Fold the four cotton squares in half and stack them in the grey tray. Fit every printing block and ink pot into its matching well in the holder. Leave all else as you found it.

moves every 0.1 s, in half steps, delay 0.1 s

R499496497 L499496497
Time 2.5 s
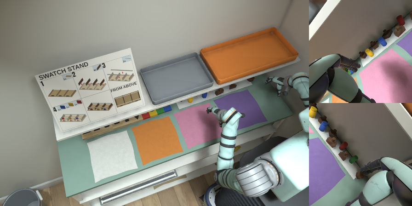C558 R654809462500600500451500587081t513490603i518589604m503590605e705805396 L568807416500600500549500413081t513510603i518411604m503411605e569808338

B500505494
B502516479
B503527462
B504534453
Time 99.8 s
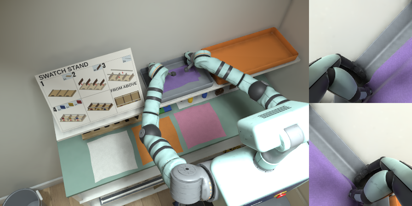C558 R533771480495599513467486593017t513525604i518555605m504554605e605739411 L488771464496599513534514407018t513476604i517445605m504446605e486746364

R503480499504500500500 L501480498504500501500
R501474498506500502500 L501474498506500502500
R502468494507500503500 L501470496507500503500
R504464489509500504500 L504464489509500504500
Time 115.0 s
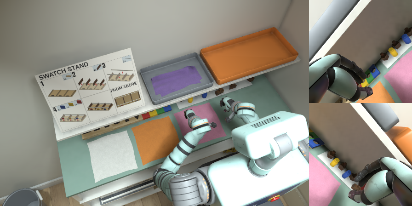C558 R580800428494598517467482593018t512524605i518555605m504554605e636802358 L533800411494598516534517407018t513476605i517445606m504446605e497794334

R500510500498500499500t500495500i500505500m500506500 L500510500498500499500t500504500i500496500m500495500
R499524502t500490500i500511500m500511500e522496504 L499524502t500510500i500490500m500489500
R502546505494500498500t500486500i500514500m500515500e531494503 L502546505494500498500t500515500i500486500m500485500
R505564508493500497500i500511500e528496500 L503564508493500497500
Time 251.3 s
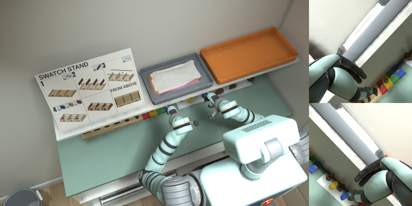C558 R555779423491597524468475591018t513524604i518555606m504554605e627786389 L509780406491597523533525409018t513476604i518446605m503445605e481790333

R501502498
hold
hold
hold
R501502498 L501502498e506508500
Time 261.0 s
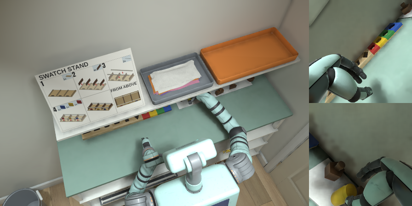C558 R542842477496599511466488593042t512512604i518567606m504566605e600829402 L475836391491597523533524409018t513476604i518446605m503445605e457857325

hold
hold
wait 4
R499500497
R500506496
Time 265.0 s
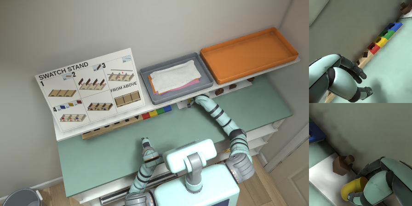C558 R542848475499599511466489593025t513519604i518556605m503558605e600832400 L475836391491597523533524409018t513476604i518446605m503445605e457857325

R473482466
R462486466
R448490467
R439492470
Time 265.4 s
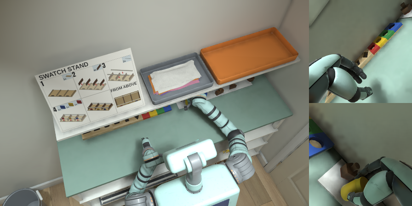C558 R536845468499599511466490593025t513519604i518556605m503558605e597833399 L475836391491597523533524409018t513476604i518446605m503445605e457857325

R435492475
R434494477
R432494482
R430496488
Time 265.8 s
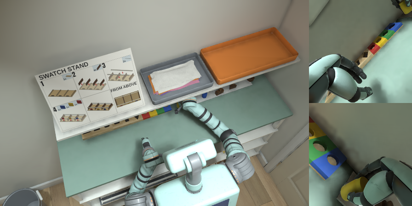C558 R522844463500599510466490593025t513519604i518556605m503558605e587834400 L475836391491597523533524409018t513476604i518446605m503445605e457857325

R430498492
R430496492
R430496492
R432496493
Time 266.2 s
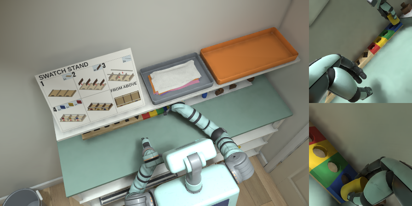C558 R506844461500599510466490593025t513519604i518556605m503558605e574832402 L475836391491597523533524409018t513476604i518446605m503445605e457857325

R436496494
R438498495e455474506
R446500496
R456502498
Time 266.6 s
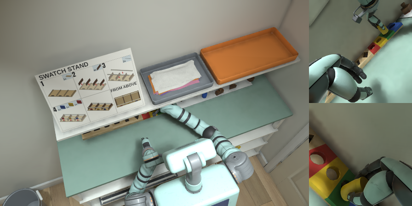C558 R491844460500599510466490593025t513519604i518556605m503558605e562827403 L475836391491597523533524409018t513476604i518446605m503445605e457857325

R461502500e474474507
R463502501e480468512
R474500501e484476507
R486498499e489488502
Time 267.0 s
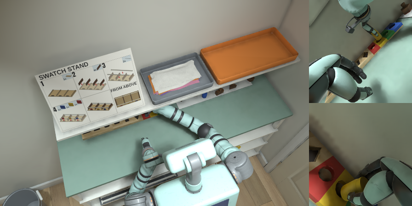C558 R481846460500599510466490593025t513519604i518556605m503558605e556822404 L475836391491597523533524409018t513476604i518446605m503445605e457857325

R494498498
hold
hold
hold
hold
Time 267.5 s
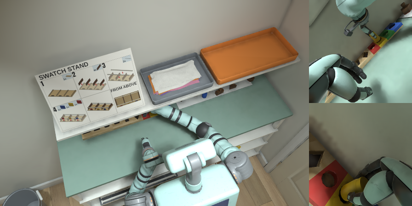C558 R479846461500599510466490593025t513519604i518556605m503558605e554820404 L475836391491597523533524409018t513476604i518446605m503445605e457857325

Rt500516496m501494497
R505494498
hold
R501496498
hold
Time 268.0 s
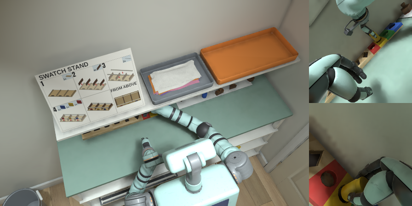C558 R480846461500599510466490593025t512519604i518556605m504558605e555821404 L475836391491597523533524409018t513476604i518446605m503445605e457857325

hold
R503498499499500502500
R503498499499500504500
R503500497499500504500
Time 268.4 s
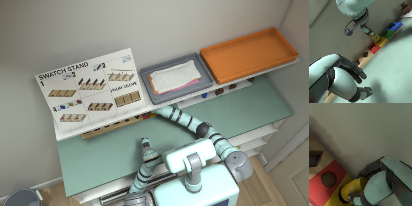C558 R479846461499599510466490593025t512519604i518556605m504558605e555821404 L475836391491597523533524409018t513476604i518446605m503445605e457857325

R503504497497500503500
R501504498
R501504498
R501504498
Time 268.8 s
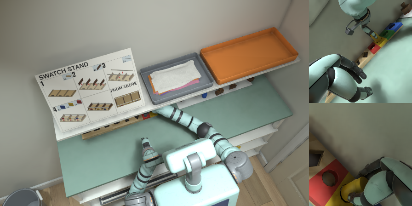C558 R480847461497600508466491594025t512519604i518556605m504558605e555821404 L475836391491597523533524409018t513476604i518446605m503445605e457857325

R501504498
hold
R503498497
hold
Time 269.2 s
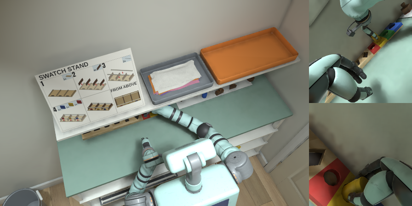C558 R479849461497600508466491594025t512519604i518556605m504558605e555822404 L475836391491597523533524409018t513476604i518446605m503445605e457857325

R501498498t502517496m500494498
hold
hold
hold
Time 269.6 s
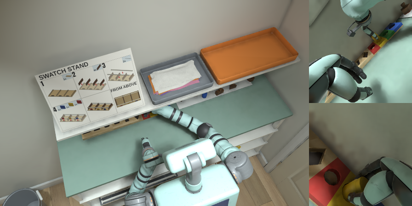C558 R479849461497600508466491594025t512519604i518556605m504558605e555822404 L475836391491597523533524409018t513476604i518446605m503445605e457857325

R503498499
R503502499
R501504498
R501504496
R501504496
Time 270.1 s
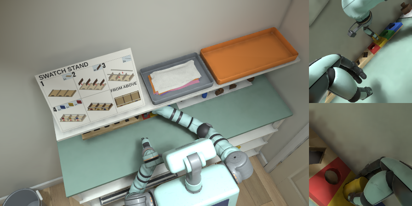C558 R480850461497600508466491594025t512519604i518556605m504558605e555822404 L475836391491597523533524409018t513476604i518446605m503445605e457857325

hold
R503502499
hold
hold
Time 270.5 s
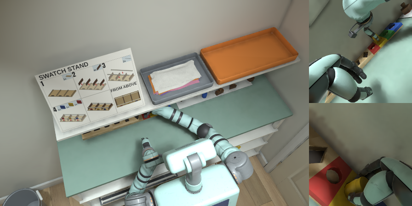C558 R480850460497600508466491594025t512519604i518556605m504558605e556822403 L475836391491597523533524409018t513476604i518446605m503445605e457857325

hold
R503500499
R503496499
R501494498
R501492498
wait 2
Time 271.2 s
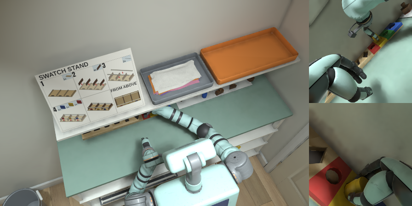C558 R479850461497600508466491594025t512519604i518556605m504558605e555822403 L475836391491597523533524409018t513476604i518446605m503445605e457857325

Rt503517496i500490498
hold
hold
hold
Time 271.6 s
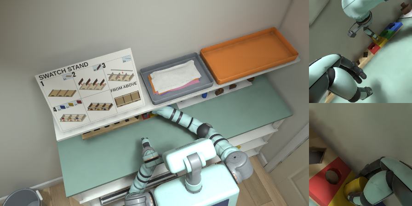C558 R480850460497600508466491594025t513519604i518556606m504558605e556822404 L475836391491597523533524409018t513476604i518446605m503445605e457857325

R503498499
R503500499
R501500498
R501500498
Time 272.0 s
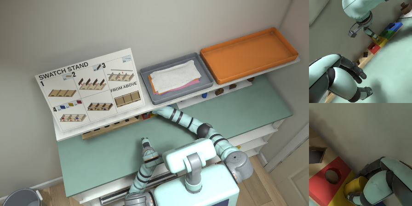C558 R480850461497600508466491594025t514519604i519556606m504558605e556822403 L475836391491597523533524409018t513476604i518446605m503445605e457857325

hold
hold
R501500498t501513497i499492498m500496499
Rt500504499i500497499m500499499
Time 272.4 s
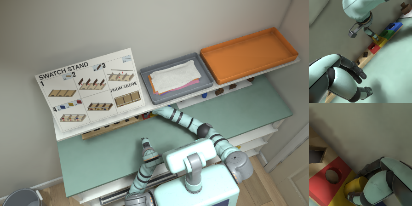C558 R480850461497600508466491594025t514519604i519556606m504558605e556822403 L475836391491597523533524409018t513476604i518446605m503445605e457857325

Rt500499500i500501500m500501500
Rt500499500i500501500m500501500
Rt500498500i500502500m500502500
Rt500498500i500503500m500503500
Rt500495500i500507500m500506500
